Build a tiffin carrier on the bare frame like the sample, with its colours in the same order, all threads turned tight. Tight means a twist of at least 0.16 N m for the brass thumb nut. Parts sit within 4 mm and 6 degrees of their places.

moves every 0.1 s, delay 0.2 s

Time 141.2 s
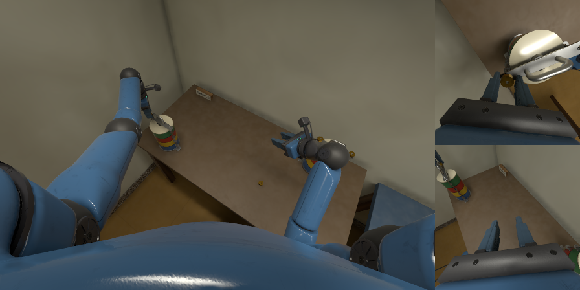C560 R556648340466566567585491552036e551652238 L408681397500600500541500409033e426611320

L500500500500467500500
L500499500500482500500
L500499500500494500500
hold
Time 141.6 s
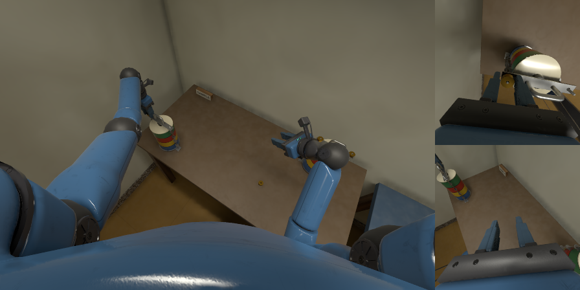C560 R556648340466566567585491552036e551652237 L408681397500600500584500446033e426610320

L500500500500500500467
hold
hold
hold
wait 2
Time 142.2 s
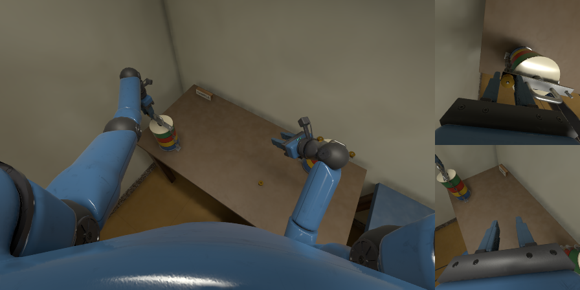C560 R556648340466566567585491552036e551652237 L408681397500600500586500448033e426610320

hold
hold
L500499500500513500500
L500499500500528500500
L500499500500540500500
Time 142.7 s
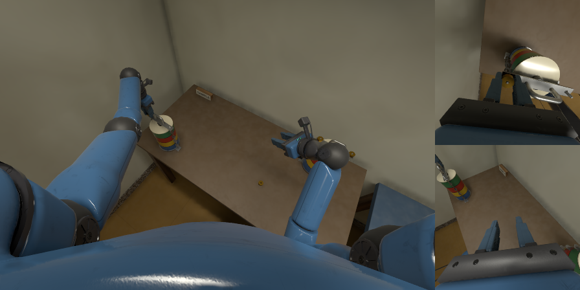C560 R556648340466566567585491552036e551652238 L408681397500600500586500448026e426610320

L500499500500548500500
L500499500500551500500
L500499500500551500500
L500499500500552500500
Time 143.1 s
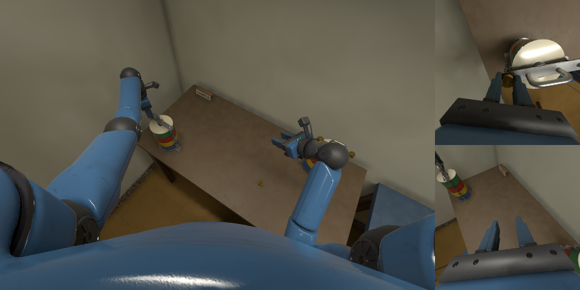C560 R556648340466566567585491552036e551652237 L408681397500600499544500410026e426610320

L500499500500552500500
L500499499500551499500
L500499499500552499500
L500499499500552500500
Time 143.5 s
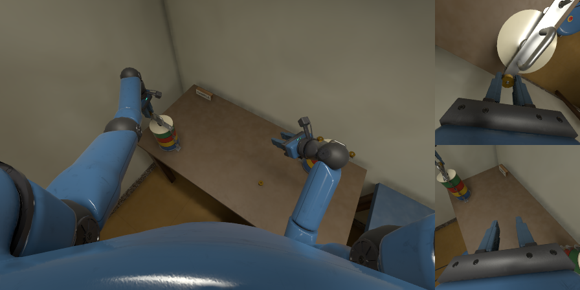C560 R556648340466566567585491552036e551652237 L408681397499600500467499406026e426610320

L500499499500552500500
L500499499500552500500
L500499499500552500500
L500499499500552500500
